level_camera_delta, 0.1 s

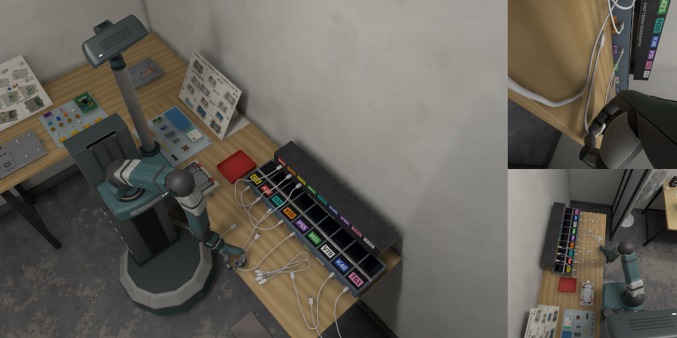R -116 1697 657, 18 72 -67, 97 0 25, 0, tips 17 36 107, 19 49 108, 7 44 65. Base. Camera 1703, -2 82 57, 100 3 0

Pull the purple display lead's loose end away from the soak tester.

R495501503t501505498i501496497m500500500 B500500500
